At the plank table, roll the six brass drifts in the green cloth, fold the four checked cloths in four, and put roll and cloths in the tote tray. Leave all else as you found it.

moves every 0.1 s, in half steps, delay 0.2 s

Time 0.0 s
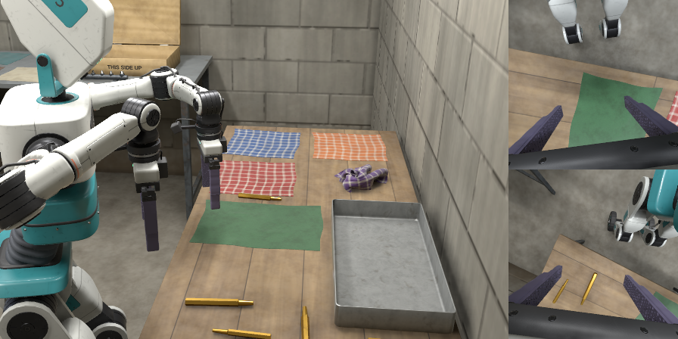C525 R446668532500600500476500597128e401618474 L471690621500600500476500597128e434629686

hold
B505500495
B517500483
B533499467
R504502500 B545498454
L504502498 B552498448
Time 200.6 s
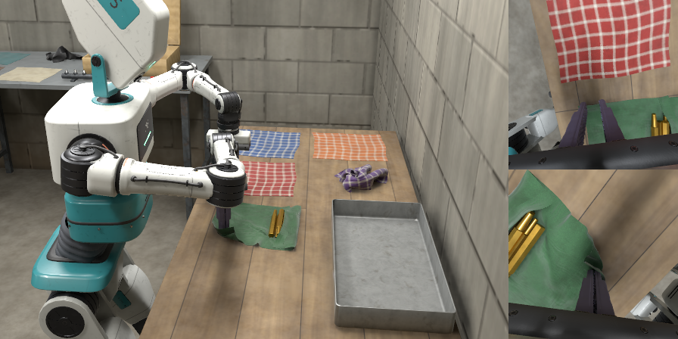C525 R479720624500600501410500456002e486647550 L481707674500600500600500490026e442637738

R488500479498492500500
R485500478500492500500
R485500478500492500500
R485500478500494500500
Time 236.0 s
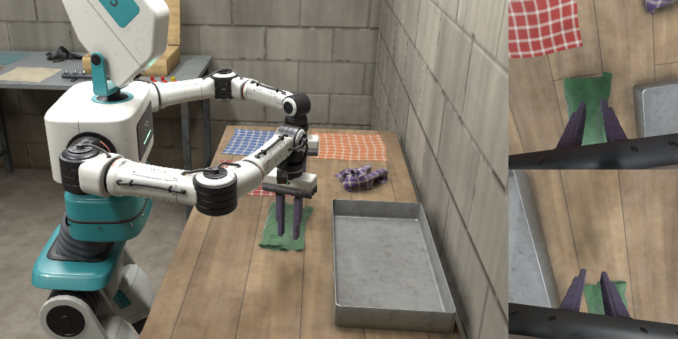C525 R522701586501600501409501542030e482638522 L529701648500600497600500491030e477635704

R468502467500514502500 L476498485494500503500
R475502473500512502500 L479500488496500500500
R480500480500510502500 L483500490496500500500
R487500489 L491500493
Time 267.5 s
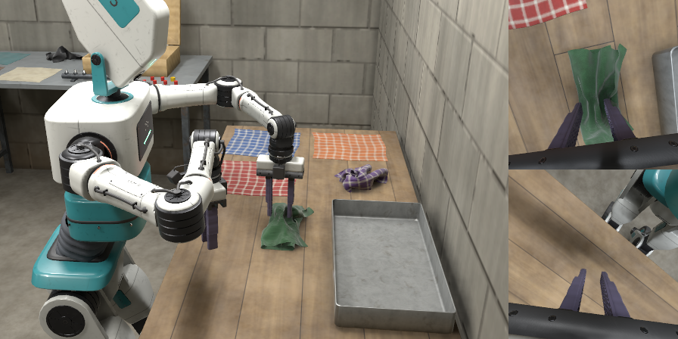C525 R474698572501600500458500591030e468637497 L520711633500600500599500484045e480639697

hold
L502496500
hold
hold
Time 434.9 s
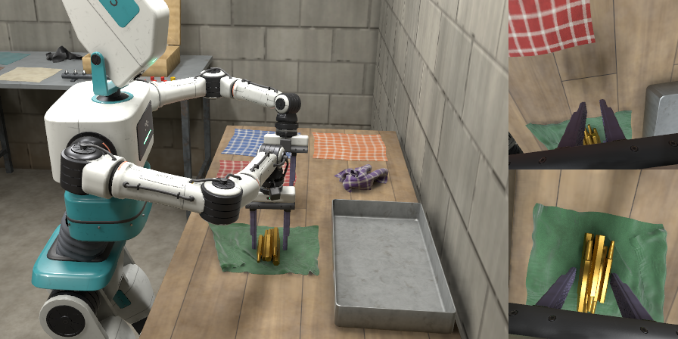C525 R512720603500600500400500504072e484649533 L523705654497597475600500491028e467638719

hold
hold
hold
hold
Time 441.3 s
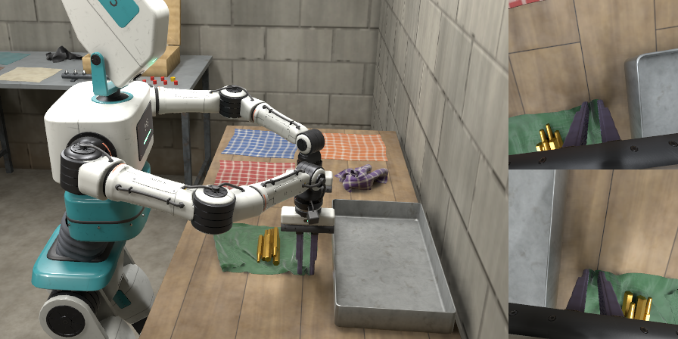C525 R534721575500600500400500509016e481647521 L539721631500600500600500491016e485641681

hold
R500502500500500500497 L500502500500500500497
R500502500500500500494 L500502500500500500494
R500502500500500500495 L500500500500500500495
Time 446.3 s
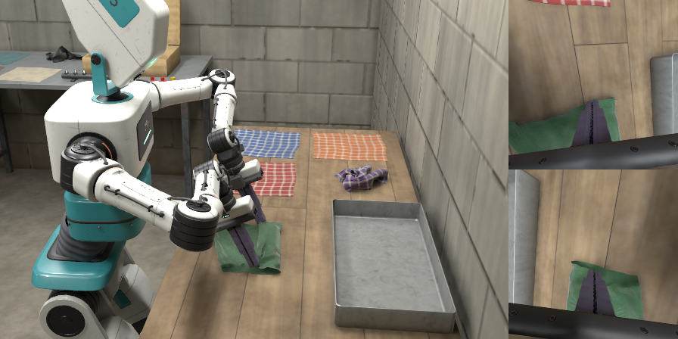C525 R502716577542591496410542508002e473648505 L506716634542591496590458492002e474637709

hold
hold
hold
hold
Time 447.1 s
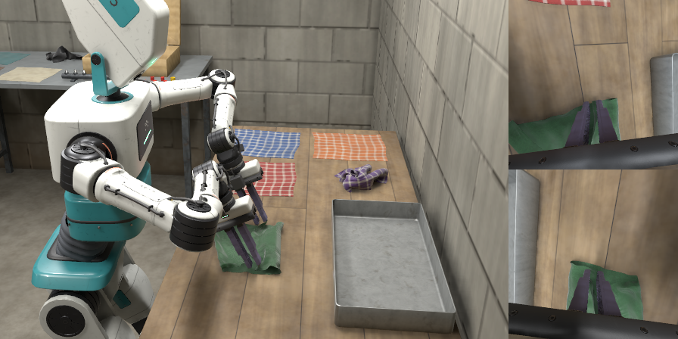C525 R502716577542590496410543508014e473648505 L506716634542591496590458492014e474637709

R484504502501500506500 L484504502501500508500
R482502500501500508500 L484502502501500508500
R482502500501500510500 L482502502501500510500
R482500502501500510500 L480500500501500512500
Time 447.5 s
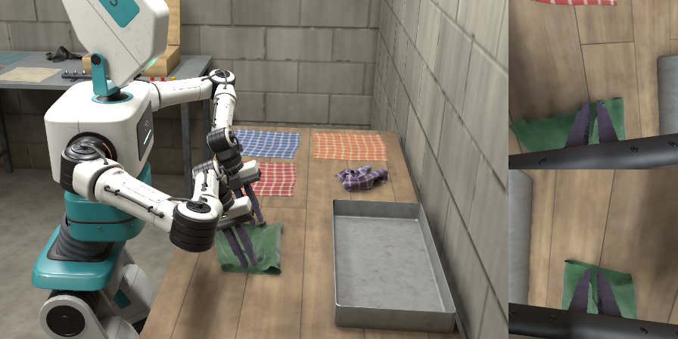C525 R499717578538592496408538508014e473648505 L503717634538592496592462491014e474637710

R480500502501500512500 L480500502501500512500
R478496503502500514500 L480496502502500514500
R478492501502500516500 L480490502502500516500
R482486500500500516500 L482486500502500514500
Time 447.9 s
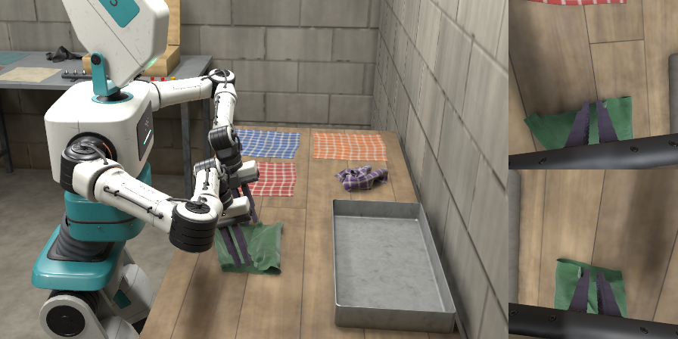C525 R494717578529596498405529509014e473648505 L499717635529596497595471491014e474637710

R486482502500500514500 L484482500502500514500
R486480502502500514500e502482502 L486480502502500514500
R486480502502500514500 L486480502502500514500
R486480502501500512500 L488480501502500514500
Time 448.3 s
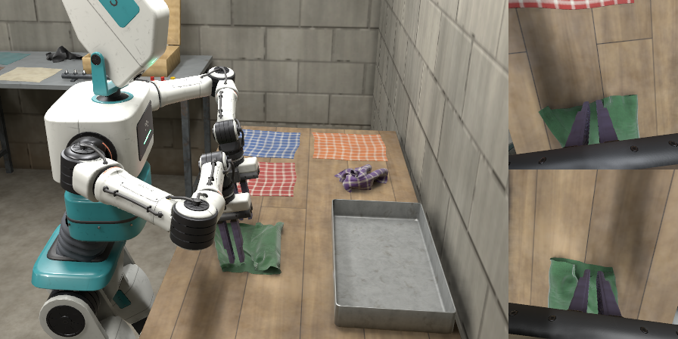C525 R490714578518598498402518509014e473646505 L495714635518598499598482491014e474635709

R488482501501500512500 L488482501501500512500
R494488501501500508500 L492488501
L498496500500500502500
L500500500
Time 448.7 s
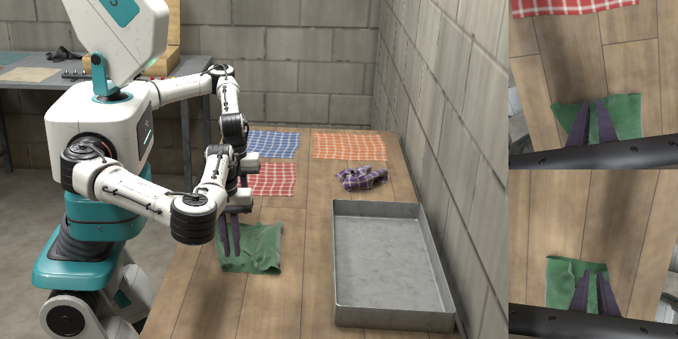C525 R488710579509600499401509509014e473643504 L492710635509600499599491491014e474632709

hold
R500500500500500500526 L498502500500500500526
R502502502500500502500 L486502502500500502500
R505502505 L474502503500500504500
R507502507500500504500 L466502504500500504500
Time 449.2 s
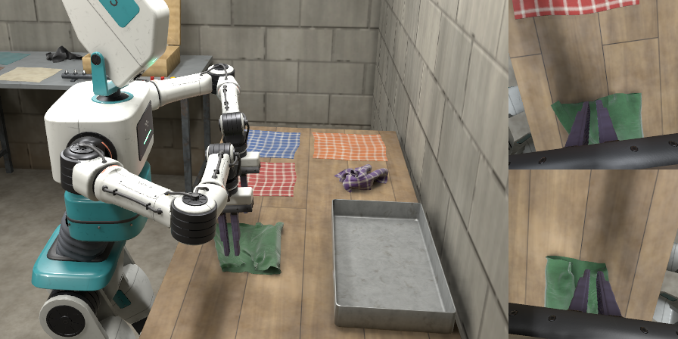C525 R488710579509600499401509509014e473643504 L492710635509600500599491491014e474632709

R507502507501500506500 L460504505501500506500
R507502507501500506500 L456504505501500506500
R509502509501500506500 L456504505499500506500
R507502507 L458504505499500506500e495496507
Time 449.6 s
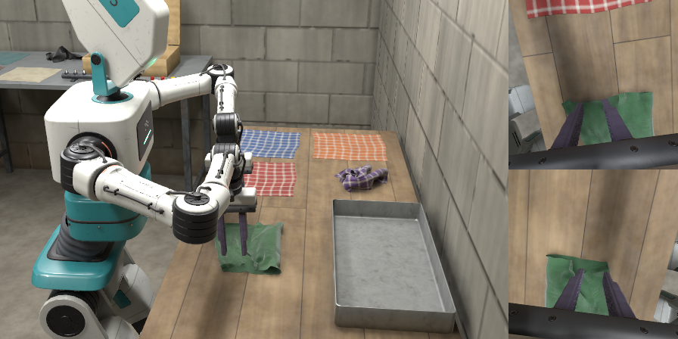C525 R489710580506600500401506509040e474644506 L486710636506600500599494490040e473633710

R505504507500500504500 L464504504500500504500
R505504505500500504500 L468502504500500504500
R505502505500500504500 L472504503500500504500
L484502502
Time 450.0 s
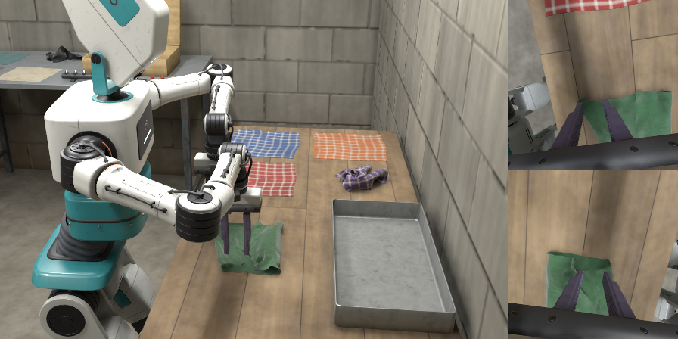C525 R491711582502600500400502509040e475644508 L476711637502600500600498491040e473632712

hold
hold
hold
R500512500500500500493 L500512498500488502493
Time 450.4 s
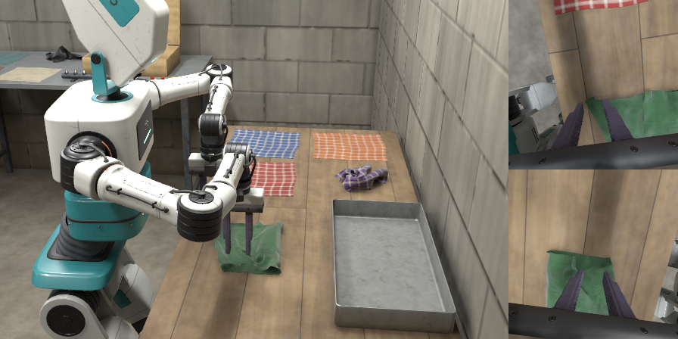C525 R491711582500600500400500509040e476644509 L472711638501600500600499491040e472633712

R500524500 L498522496500476502500
R498530500 L498526496500472500500
R498528500 L496526496500472500500
R498526500 L496526498500474500500
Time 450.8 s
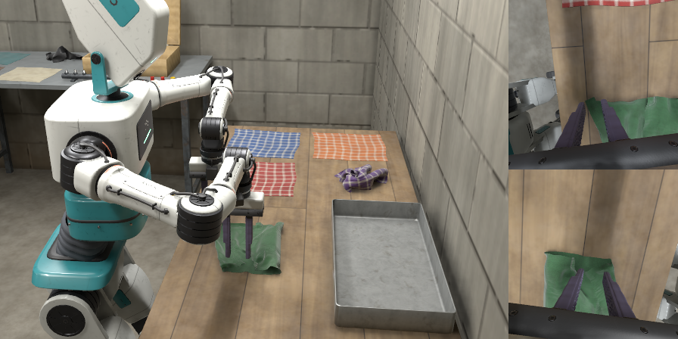C525 R491714582500600500400500509040e476646509 L472714637500600500600500502033e473635711

R498522500 L498522498500478500500
R498518500 L498516498500482500500
R500514500 L498512498500486500500
hold
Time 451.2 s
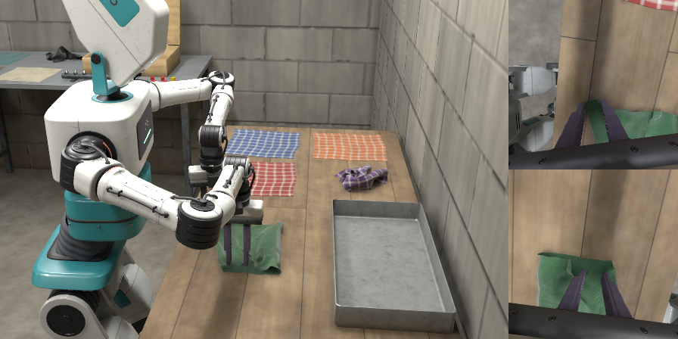C525 R491720582500600500400500509033e475649509 L471720637499600500598500521033e473638710

L500502500
L500502500500500500500
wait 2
R500504500500500500497 L500502500500500500497
R500502500500500500508
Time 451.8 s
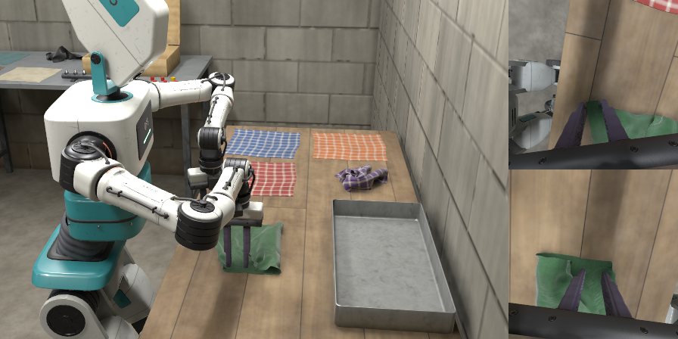C525 R490721583500600500400500509033e475649509 L471721636500600500597500526033e474640710

hold
L500502500500502500496
R500502498500500500497 L500502500500502502497
L500502500500500502500
L500502500500500500497
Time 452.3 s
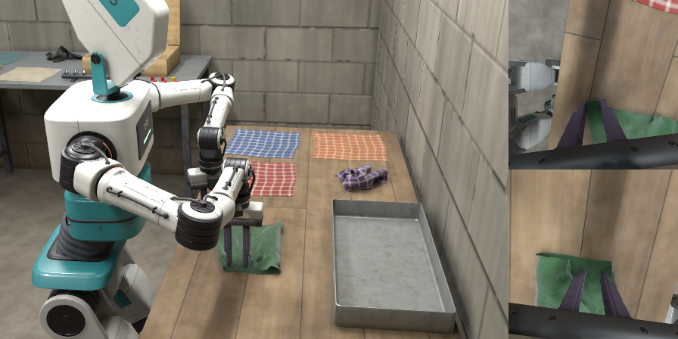C525 R490721583500600500400500509031e475649509 L471721636501600500597499525027e474640710

R500502500500500500508
L498502500500500502497
R500504498500500500497
L500502500500500500497
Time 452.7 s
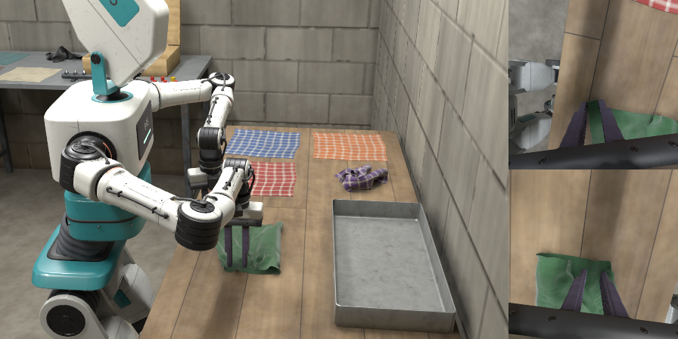C525 R490721583500600500400500509027e475649509 L471721636500600500597500526022e474640710

hold
L498502502500502500497
R500502500498500500497
L500502500500500502497
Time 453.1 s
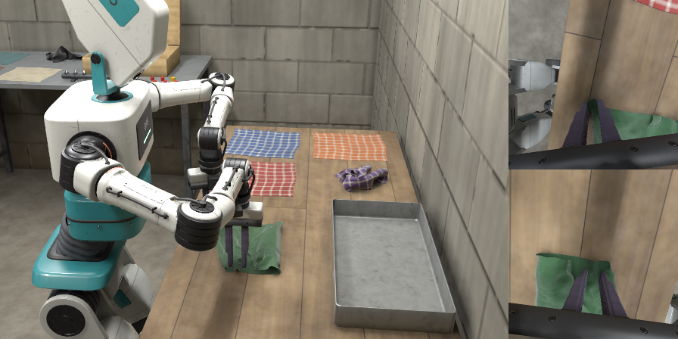C525 R490721583500600501400500509025e475649509 L471721636501600500597500526016e474640710

R502504498500500500497
L500502500500500500497
R500502498500500500497
L500502502500500502497
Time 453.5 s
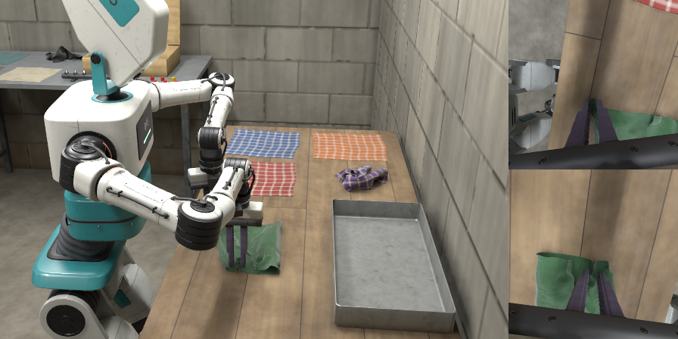C525 R490721583500600500400500509019e475649509 L471721636500600500597500526012e473640710

R502504498500500500497
L500502502502502500500
R502502498498500500497
hold
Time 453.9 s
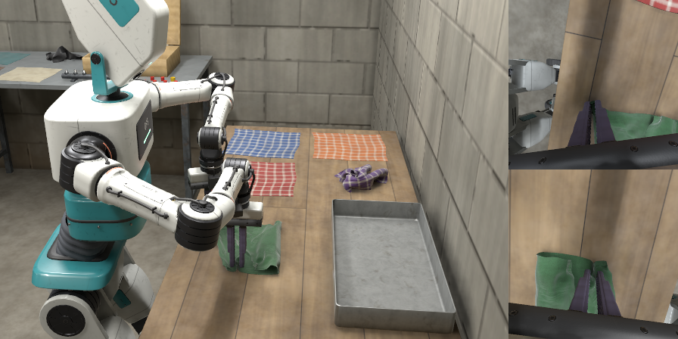C525 R490721583500600501400500509013e475649509 L471721636500600499597500526009e473640710

R500504498500500498497
hold
R500504498500500500497
hold
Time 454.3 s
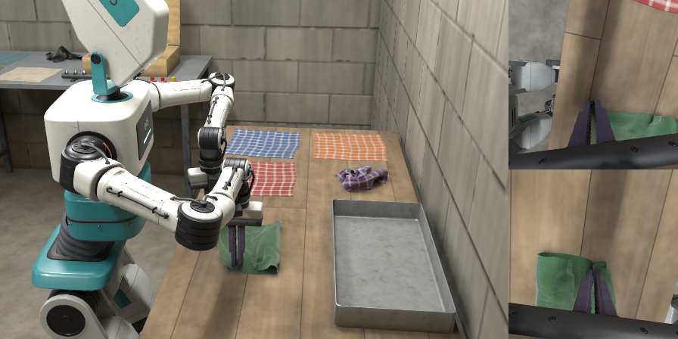C525 R490721583500600501400500509006e475649509 L471720636500600500597500525009e474640710

hold
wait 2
R502502498498500500508
hold
hold
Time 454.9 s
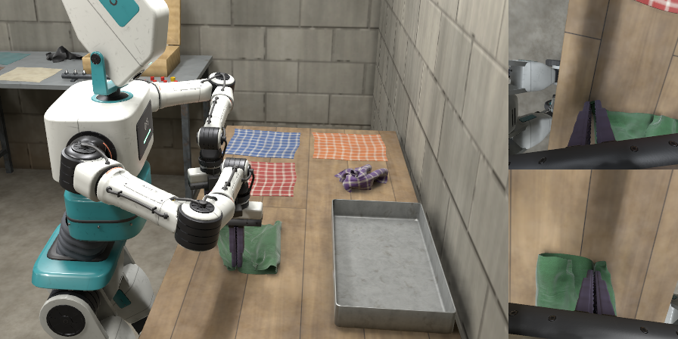C525 R490720583500600501400500509002e475649509 L471721636500600500597500525009e474640710

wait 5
R500502498500502500490 L498500502500500500495
R500500498 L498500502500500500495
L500500502500500502495
hold
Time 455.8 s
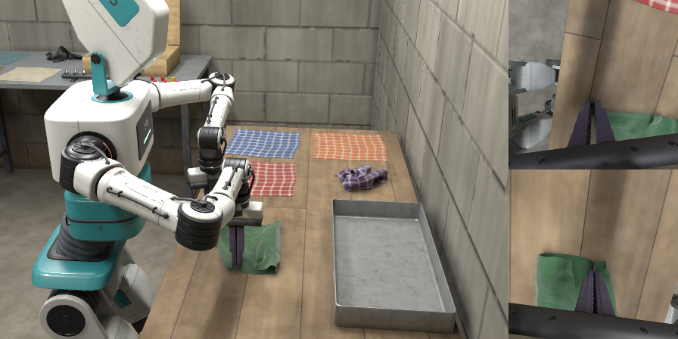C525 R490720583500600500400500509003e475649509 L471720636500600500597500525009e473640710

hold
hold
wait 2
R498492498 L500496502502504500500
R494484497 L504488502502508500500
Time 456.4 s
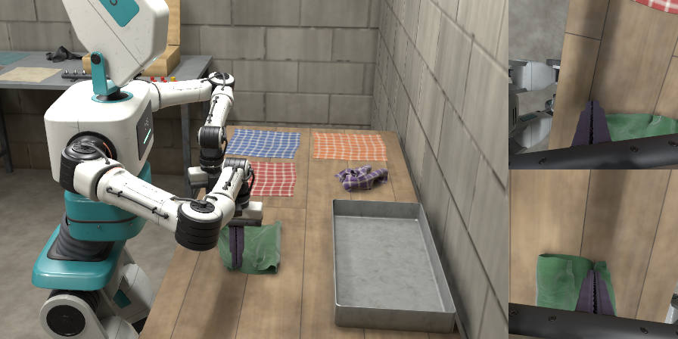C525 R490720583500600500400500510002e475649509 L471720636500600500597500526002e473639710

R490478497 L506480499500510500500
R488476499 L508474499500510500500
R488470499 L512470501500512500500
R486466498 L514468500500514500500
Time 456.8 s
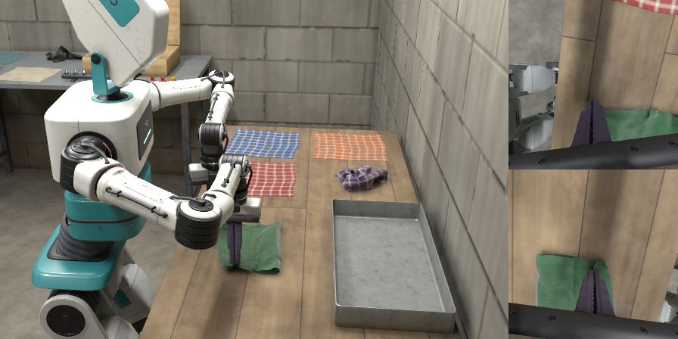C525 R489717582500600500400500510002e475648508 L472717636500600500598500520002e473638710

R486468498 L520466500500514500500e498474502
R485470496e499482494 L524466499500516500500
R487472495e499480494 L524470499500516500500
R487476495 L524474499500514500500
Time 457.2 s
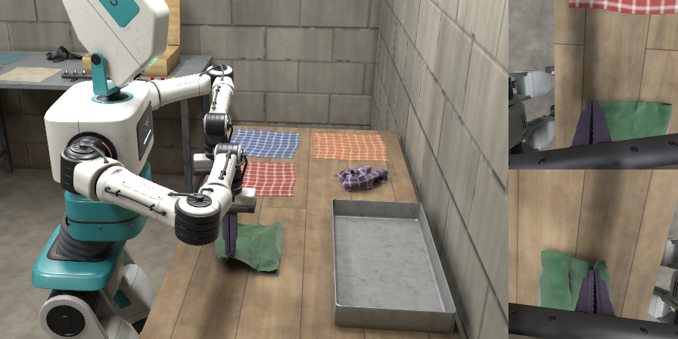C525 R486710582500600500400500509002e475645507 L476709636500600500600500509002e473633711

R491480495 L524478499500512500500
R491480495 L522478497500512500500
R492482497 L518480498500510500500
R492484497 L516482498500508498500
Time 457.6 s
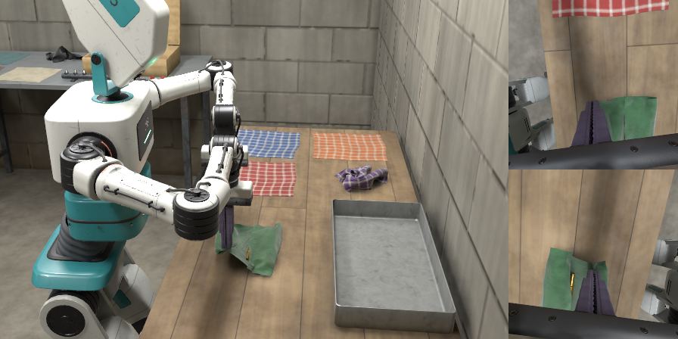C525 R484705581500600501400500510002e474642506 L481704636500600500600500499002e473630711

R494486497 L516486500500508498500
R496488498 L512488501502508500500
R498492498 L506494499
R498496498 L502498500
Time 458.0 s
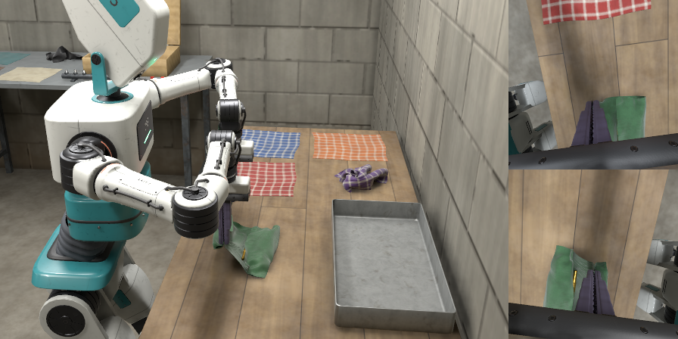C525 R483702580500600500400500510002e474640505 L485700636500600500600500492002e473628710

L500500500
hold
hold
hold
